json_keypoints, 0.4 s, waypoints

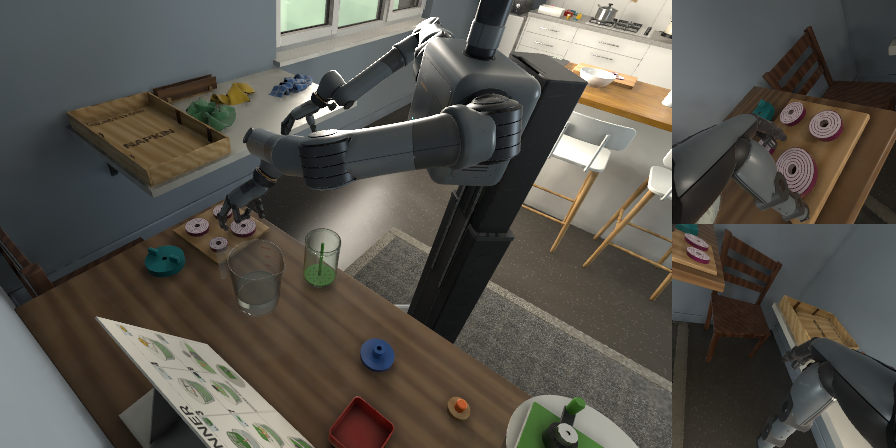R 403 -460 78, 0 0 -100, 100 0 0, 96, tips 17 -13 122, 29 106 123, 6 107 125, -18 107 121. L 567 -17 48, 0 0 -100, -91 -42 0, 88, tips 16 6 123, 28 -99 125, 6 -99 124, -13 -40 67. Base. Camera 436 794 747, -12 -75 -65, -99 8 10
{"right": {"points": [403.5, -459.9, 198.0, 345.4, -460.0, 78.1, 461.4, -459.5, 77.9], "thumb": [16.8, -12.7, 121.9], "index": [29.1, 106.0, 123.5], "middle": [5.6, 107.0, 124.6], "ring": [-18.0, 106.8, 121.1]}, "left": {"points": [566.2, -17.4, 168.3, 517.4, -39.9, 48.1, 615.7, 5.3, 48.5], "thumb": [16.4, 5.6, 123.3], "index": [28.4, -99.1, 125.0], "middle": [5.6, -99.0, 124.3], "ring": [-13.1, -40.1, 66.7]}, "base": [0.0, 0.0, 0.000]}

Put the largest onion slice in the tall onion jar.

{"left": {"points": [566.4, -17.5, 142.3, 517.6, -39.9, 22.1, 616.0, 5.2, 22.5], "thumb": [16.5, 5.7, 123.8], "index": [28.3, -99.1, 125.0], "middle": [5.6, -99.2, 124.7], "ring": [-13.3, -40.3, 66.1]}, "base": [0.2, 0.0, 0.000]}
